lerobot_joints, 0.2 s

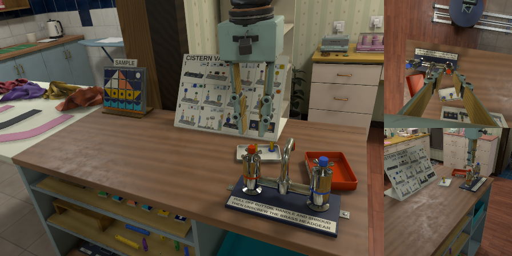R joints 11 34 108 -1 38 -11, 744 -147 1077, 0 -1 -100, 0 100 -1, 36. Torso joints 220. Camera 141 -331 1399, 77 45 -46, 46 -88 -10
{"j1.pos": 11.5, "j2.pos": 34.4, "j3.pos": 107.8, "j4.pos": -0.6, "j5.pos": 37.6, "j6.pos": -11.3, "grip.pos": 21, "t1.pos": 220.1}

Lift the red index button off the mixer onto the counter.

{"j1.pos": 11.6, "j2.pos": 34.8, "j3.pos": 107.9, "j4.pos": -0.3, "j5.pos": 37.2, "j6.pos": -11.6, "grip.pos": 21, "t1.pos": 220.1}
